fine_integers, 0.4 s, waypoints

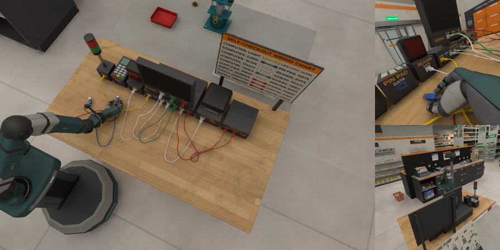R 197 627 862, -37 78 -50, 90 43 0, 15, tips 16 25 125, 15 68 126, 6 43 74. Base. Camera 830 265 2088, -15 31 -94, 90 43 0
19734,62700,86162,-11613,-18323,-6659,1536,1551,2548,12467,1522,6824,12557,644,4345,7412,0,0,0

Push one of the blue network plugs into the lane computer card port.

19734,62717,85844,-11614,-18324,-6658,1047,1526,3147,12470,1558,6303,12551,638,4356,7369,-3,0,1
